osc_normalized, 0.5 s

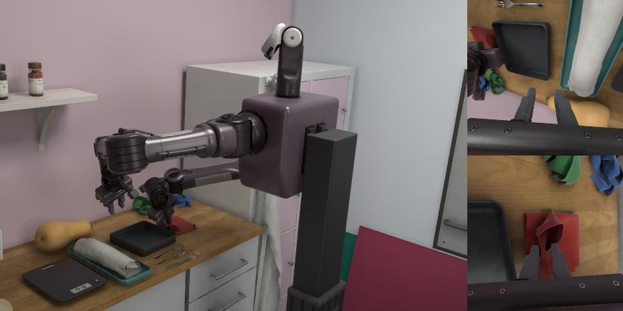R 546 5 919, 24 -52 -82, 0 -84 54, 18. L 498 280 1065, 37 -37 -85, 8 93 -37, 29. Base. Camera -760 1256 1708, 60 -75 -27, -77 -64 6

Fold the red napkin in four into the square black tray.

[-0.017, 0.033, 0.160, 0.098, 0.001, -0.010, 0.67, 0.000, 0.000, 0.000, 0.000, 0.000, 0.000, 0.47, 0.000, 0.000, 0.000]
